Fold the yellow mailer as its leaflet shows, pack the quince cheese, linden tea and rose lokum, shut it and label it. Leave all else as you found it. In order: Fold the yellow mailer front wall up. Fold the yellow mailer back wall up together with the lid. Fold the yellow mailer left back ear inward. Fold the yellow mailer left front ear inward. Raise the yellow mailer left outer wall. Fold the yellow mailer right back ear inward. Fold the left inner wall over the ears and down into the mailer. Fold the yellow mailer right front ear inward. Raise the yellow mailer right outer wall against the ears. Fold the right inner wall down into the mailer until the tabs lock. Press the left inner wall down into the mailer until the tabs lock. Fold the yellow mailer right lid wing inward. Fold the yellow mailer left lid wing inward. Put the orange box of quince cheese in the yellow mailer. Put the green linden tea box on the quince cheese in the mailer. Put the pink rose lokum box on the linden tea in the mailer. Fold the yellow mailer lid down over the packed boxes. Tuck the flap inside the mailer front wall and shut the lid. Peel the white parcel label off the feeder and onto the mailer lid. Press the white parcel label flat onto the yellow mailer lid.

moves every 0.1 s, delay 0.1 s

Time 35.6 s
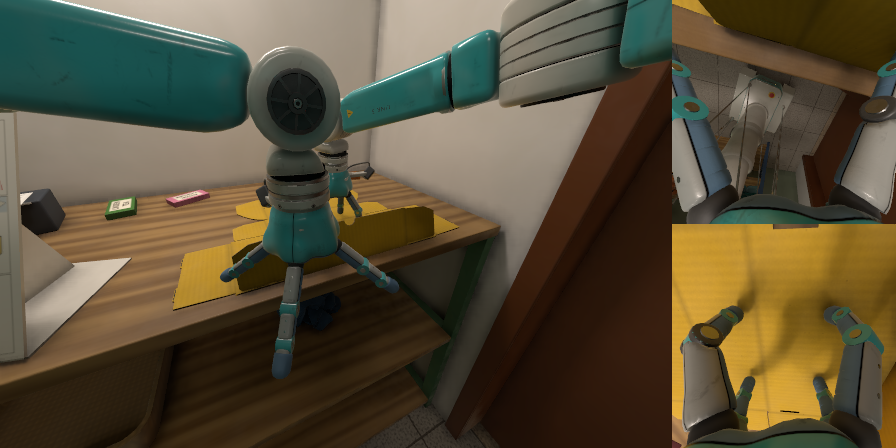C529 R498562361498600508466507406111t500438623i561500623m500562623r438500623e551490310 L492556298500600501509499600126t500605599i604500600m500396600r396500600e425490274 E484528

L512504476e507501501
Rm500502501 L507503487t500501498
Ri499500502 Lt500500499
Lt500501500
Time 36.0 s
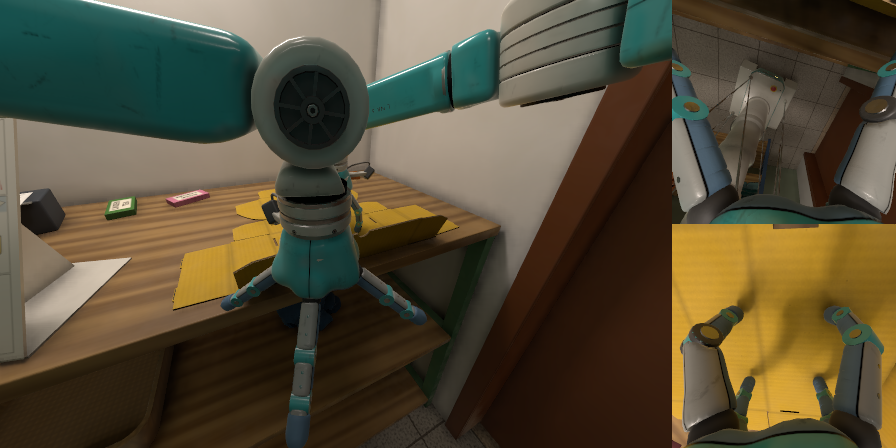C529 R498562361498600508466507406111t500438623i561500623m500562623r438500623e551490310 L496557290500600500509500600126t500605599i604500600m500396600r396500600e427490274 E484528

Lt500501499
hold
R502514498 L501494499
R502503498i499500501m500502499 L503480495
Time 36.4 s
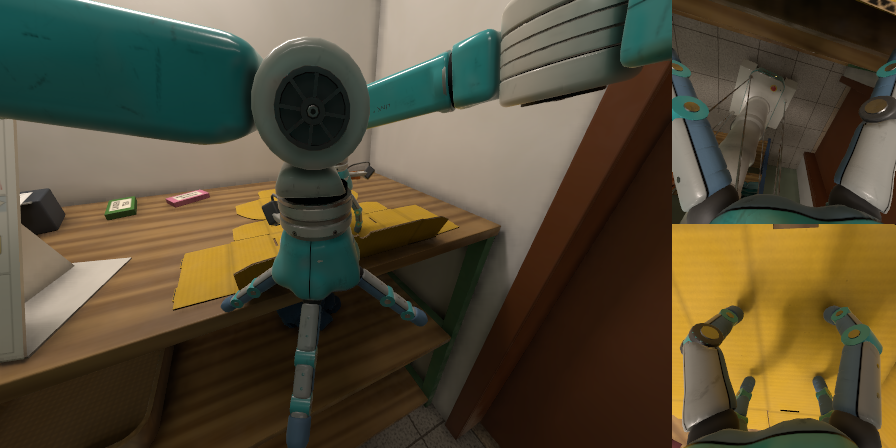C529 R498562361498600508466507406110t500438623i561500624m500562624r438500623e551490310 L496557290500600500509500600126t500604600i604500600m500396600r396500600e427490274 E484528

R505494495 L502469492500497500500
R515492487500500502500i501500500m500500499 L493468493500488500500
R525493478497500500500i501500499m500499500 L484474497500479500500
R531498473494500498500 L477484502500473500500
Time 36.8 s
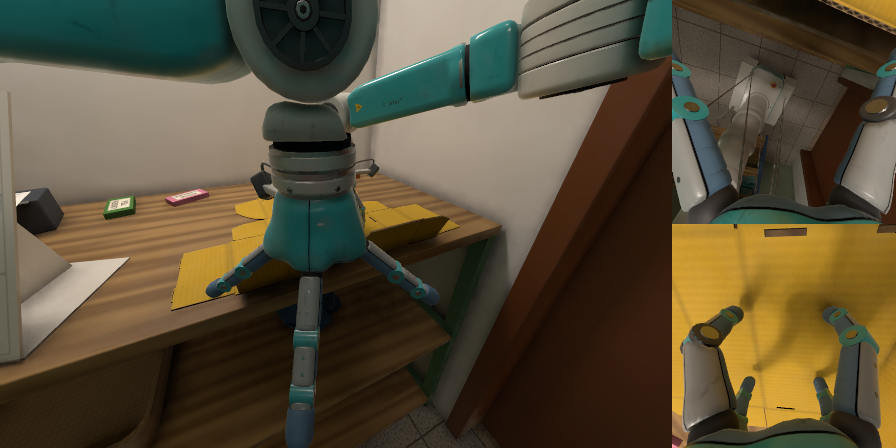C529 R501560357497600508466506406112t500438623i560500625m500563623r438500623e559487311 L495546287500600500501500600126t500604600i604500600m500396600r396500600e424485274 E484528

R530503475494500498500m500499500 L473492506499471501500
R517506485i501500499 L472496507499471501500
R504507495499500499500 L472497508500470500500
R499507499 L470497509500470500500
